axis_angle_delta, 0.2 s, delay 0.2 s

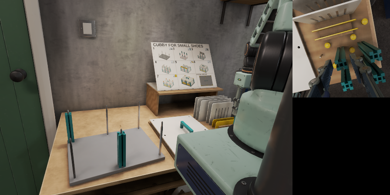R 406 -357 141, 0 0 -100, -1 -100 0, 44. Base. Camera -166 328 453, 89 -32 -33, -32 -95 4

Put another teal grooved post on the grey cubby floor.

position: 0.0 0.0 -1.0; rotation: -0.75 -0.65 -0.11 0.1
base: 0.0 0.0 0.0
